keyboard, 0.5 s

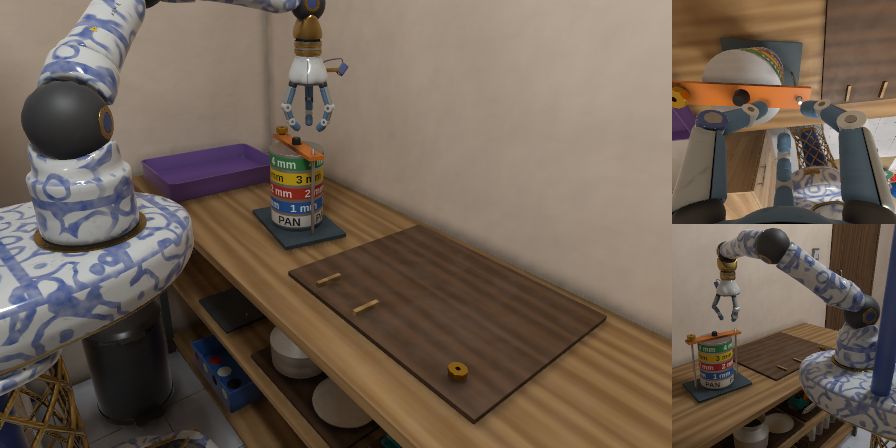R -56 258 1066, 1 100 1, 2 1 -100, 44, tips 0 -30 146, 26 15 147, -25 15 146. Base. Camera 553, 1 43 90, 100 -3 0

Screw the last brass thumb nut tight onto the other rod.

> d63 f30 s120 k1 q20 j1
